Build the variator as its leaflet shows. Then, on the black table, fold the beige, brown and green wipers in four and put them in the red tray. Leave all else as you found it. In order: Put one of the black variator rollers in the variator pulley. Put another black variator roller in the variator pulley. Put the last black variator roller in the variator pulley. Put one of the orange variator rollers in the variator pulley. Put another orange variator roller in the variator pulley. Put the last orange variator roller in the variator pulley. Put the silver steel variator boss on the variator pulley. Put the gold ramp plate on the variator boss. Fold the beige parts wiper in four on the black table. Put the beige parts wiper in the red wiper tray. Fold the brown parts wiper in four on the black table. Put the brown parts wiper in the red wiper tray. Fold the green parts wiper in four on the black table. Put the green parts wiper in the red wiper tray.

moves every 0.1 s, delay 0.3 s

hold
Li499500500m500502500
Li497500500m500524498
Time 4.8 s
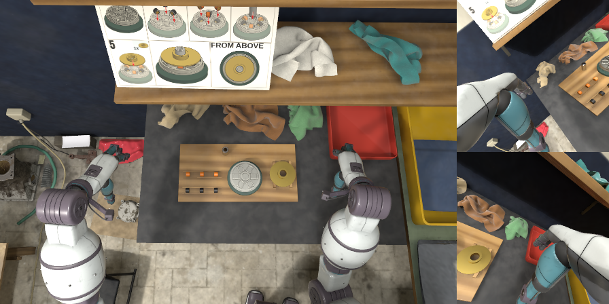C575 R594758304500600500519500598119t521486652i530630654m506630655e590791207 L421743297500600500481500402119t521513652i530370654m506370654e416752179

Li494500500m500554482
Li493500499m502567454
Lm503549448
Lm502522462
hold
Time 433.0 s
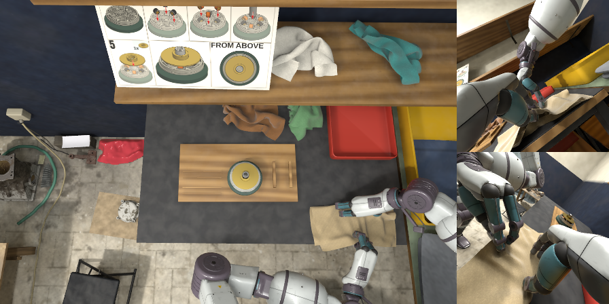C575 R618794276500600500400500496059t521519653i530598655m506598654e720719202 L619789252518571568482571432000t521451654i532437655m506439654e491774222

hold
hold
Ri500501500
Rt500501500i500499500m500498500
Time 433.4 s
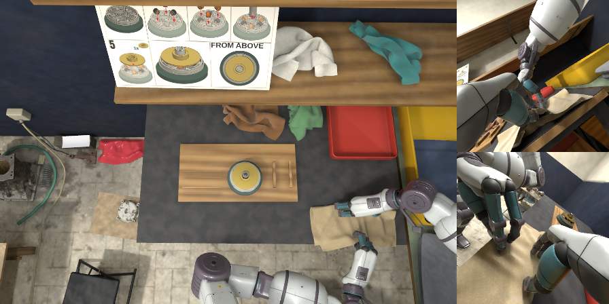C575 R618795276499600500400499496059t521519653i530597655m506598654e720720202 L619789252518571568482571432000t521451654i532437655m506439654e491774222

Rt500501501
Rt500503500i500497500m500497500
Rt500505500m500499500
Rt501511499i500494500m500498500
Rt501514498i500491499m500496499
Rt501514498i500490499m500495499
Rm500495500
Rt500503500m500496500
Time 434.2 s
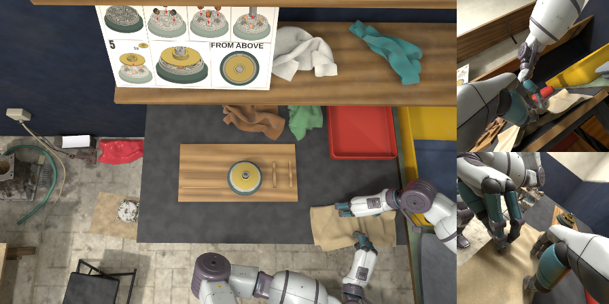C575 R618795276500600500400500496052t522523653i530595655m506596654e720720202 L619789251518571568482571432000t521451654i532437655m506439654e491774222

Rt499499501
Rt499498501m500498500
Rt499497501i500499500
hold
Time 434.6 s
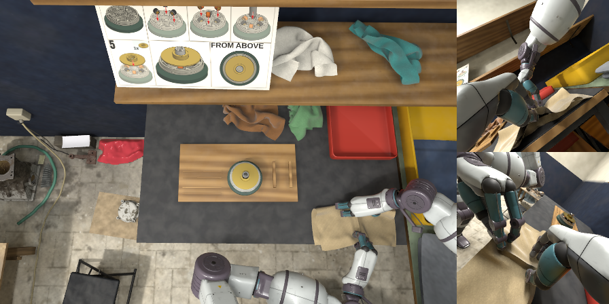C575 R618795276499600500400499496032t523536651i530587654m506590654e720720202 L619789252518571568482571432000t521451654i532437655m506439654e491774222

R501502500
Rt500501500i500498500m500498500
Rt500502500i500497500
Rt500506499i500494499m500496500
Rt500509498i500493499m500496499
Rt501513497i500491498m500494499
hold
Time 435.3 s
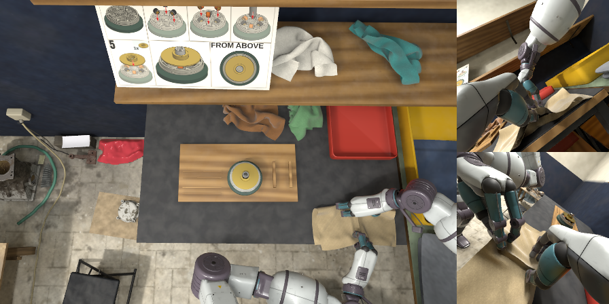C575 R618795276499600500400499496031t522535652i530585654m506587654e720720202 L619789251518571568482571432000t521451654i532437655m506439654e491774222

Rt501508498i500494499m500495500
hold
Rt500504500i500496500m500496500
Rt500502500
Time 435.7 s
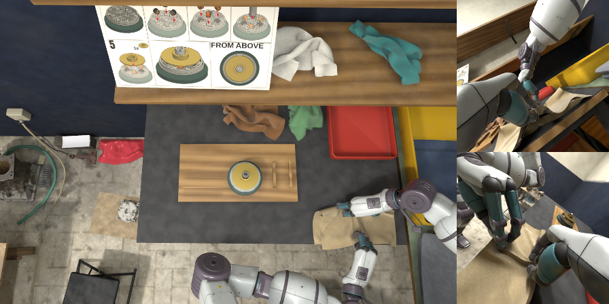C575 R618795276499600500400499496011t523547649i530575652m506581653e720720202 L619789252518571568482571432000t521451654i532437655m506439654e491774222

Rt500503500i500496500m500496500
hold
R500501500m500497499
Ri500497499m500497500
Rt500505499i500496499m500497500
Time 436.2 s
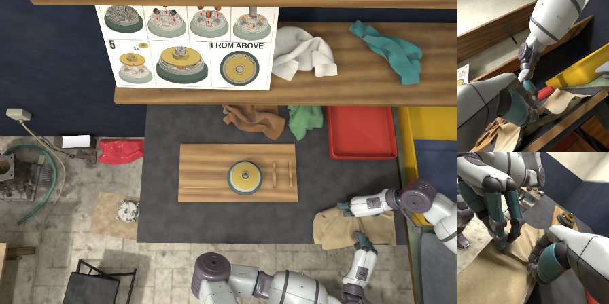C575 R618795276499600500400499496006t523549650i530573653m506578653e720720202 L619789252518571568482571432000t521451654i532437655m506439654e491774222

hold
Rt501510497i500492498m500496499
hold
Rt501510497i500492498m500496499
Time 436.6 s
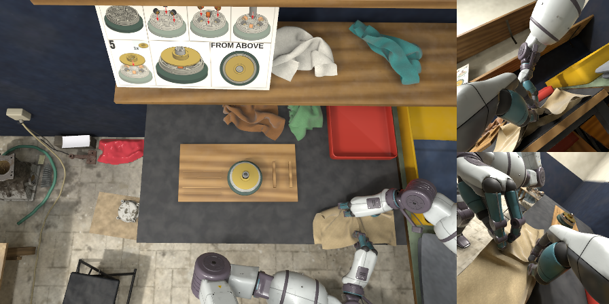C575 R618795276500600500400500496003t523549650i530572653m506574653e720720202 L619789252518571568482571432000t521451654i532437655m506439654e491774222

hold
Rt501511496i499491497m500497499
Rt501512496
hold
Ri500490497m500498500
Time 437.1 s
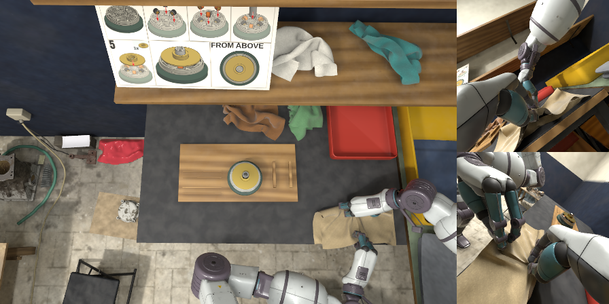C575 R618795276500600499400500496000t523551650i530570653m506570652e720720202 L619789252518571568482571432000t521451654i532437655m506439654e491774222

hold
Rt501512496m500498500
Rt501513495i500489496m500498499
Rm500497499
Rt501514495
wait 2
R500500500i499488496 L500499500
R500497500 L500497500
R500493500 L500494500
R500490501 L500493500e501497505
R500489501t501515495m501498500 L500493500
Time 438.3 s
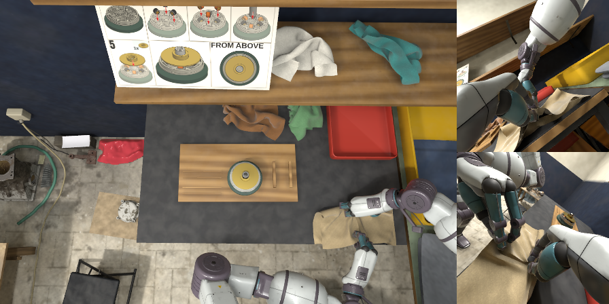C575 R618795276500600499400500496000t523552651i530570654m506567652e720720202 L619789252518571568482571432000t521451654i532437655m506439654e491774222

R500489501 L500493500
R500488501e502492501 L500493500
R500488501t501515494i500487495m500497499e502491502 L500492500
R500489501i500486495 L499492501
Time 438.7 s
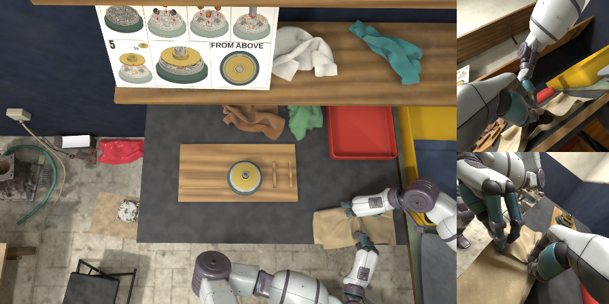C575 R618791276500600499400500496000t523552651i530570654m506567652e721719202 L619786252518571568482571432000t521451654i532437655m506439654e492773224

R500490501 L499493501
R500489501 L500493501
R500489501t501516494 L500493500
R501489501m500497499 L500492500
